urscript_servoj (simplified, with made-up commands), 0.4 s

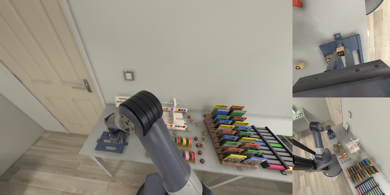R joints -54 45 86 0 48 145, 334 380 56, 0 -1 -100, -100 1 0, 21. Torso joints 495. Base. Camera 25 163 729, 76 7 -65, 10 -100 0
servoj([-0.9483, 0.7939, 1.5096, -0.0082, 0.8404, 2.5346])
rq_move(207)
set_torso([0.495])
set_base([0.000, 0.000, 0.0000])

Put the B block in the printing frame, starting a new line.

servoj([-0.9455, 0.8231, 1.5226, -0.0087, 0.7973, 2.5320])
rq_move(255)
set_base([0.000, 0.000, -0.0001])
